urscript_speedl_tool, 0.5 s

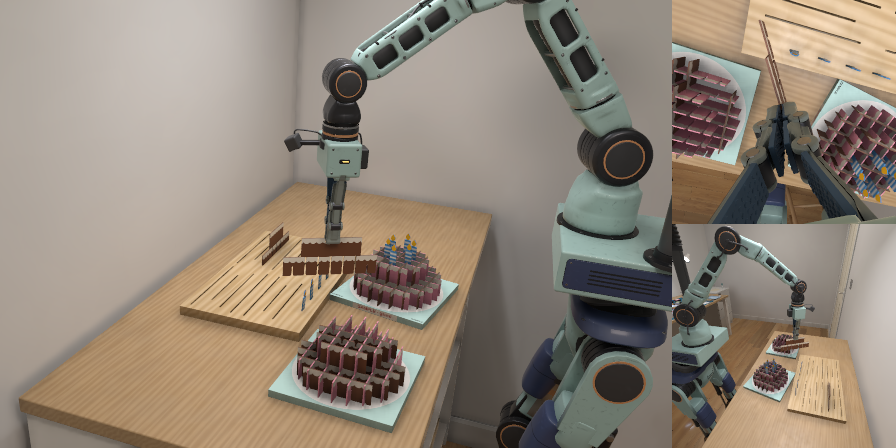R 23 472 1123, -1 100 1, -21 -1 98, 1. Base. Camera 669, 2 37 93, 100 -6 0

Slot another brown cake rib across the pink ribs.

speedl(in_tool([-0.028, -0.200, 0.002, 0.01, 0.00, 0.71]), a=5)
rq_move(255)
set_base([0.000, 0.000, 0.000])
